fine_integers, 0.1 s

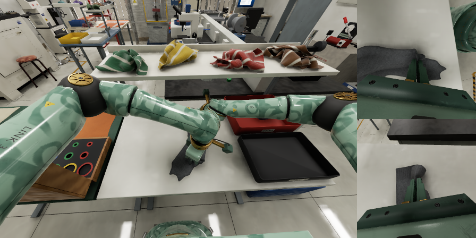R 627 -116 43, 64 26 -72, 36 -93 -2, 4. L 376 -87 43, 0 0 -100, -80 60 0, 4. Base. Head -3 48. Camera 172 -4 505, 67 -3 -74, -5 -100 0
62694,-11598,4329,-27366,-5054,-10920,425,37561,-8722,4255,13968,-28108,-2,441,0,0,0,-514,8362

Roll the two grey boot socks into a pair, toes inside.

62760,-10114,3608,-27441,-4883,-10947,552,37830,-7264,3379,13969,-28101,-34,0,2,9,-1,-537,8376
